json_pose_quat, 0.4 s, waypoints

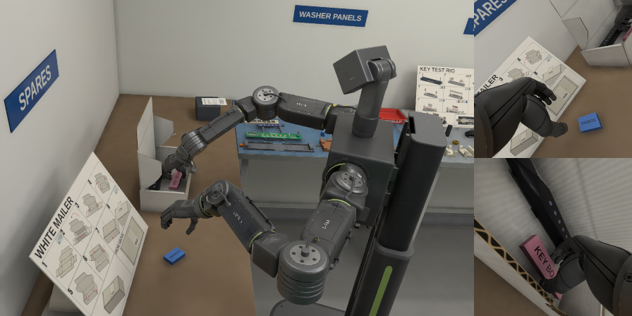R 646 -86 820, -5 -44 -90, 96 24 -17, 38, tips 12 14 105, 17 62 105, 3 66 105, -11 65 102, -23 66 92. L 473 296 937, 21 -2 -98, -98 6 -21, 45, tips 13 -11 104, 18 -68 105, 3 -68 106, -11 -68 102, -23 -71 91. Base. Camera 122 1147 1709, 21 -83 -51, -95 -29 8
{"right": {"position": [0.646, -0.086, 0.820], "rotation": [0.115, 0.585, 0.779, -0.195], "gripper": 0.038, "thumb": [0.012, 0.014, 0.105], "index": [0.017, 0.062, 0.105], "middle": [0.003, 0.066, 0.105], "ring": [-0.011, 0.065, 0.102], "little": [-0.023, 0.066, 0.092]}, "left": {"position": [0.473, 0.296, 0.937], "rotation": [0.071, -0.679, 0.726, -0.078], "gripper": 0.045, "thumb": [0.013, -0.011, 0.104], "index": [0.018, -0.068, 0.105], "middle": [0.003, -0.068, 0.106], "ring": [-0.011, -0.068, 0.102], "little": [-0.023, -0.071, 0.091]}, "base": [0.000, 0.000, 0.000]}

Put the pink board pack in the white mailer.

{"right": {"position": [0.650, -0.085, 0.865], "rotation": [0.118, 0.583, 0.780, -0.196], "gripper": 0.042, "thumb": [0.012, 0.015, 0.105], "index": [0.018, 0.071, 0.106], "middle": [0.003, 0.065, 0.105], "ring": [-0.010, 0.065, 0.102], "little": [-0.023, 0.067, 0.092]}, "left": {"position": [0.475, 0.296, 0.936], "rotation": [0.073, -0.678, 0.728, -0.075], "gripper": 0.046, "thumb": [0.013, -0.011, 0.105]}}
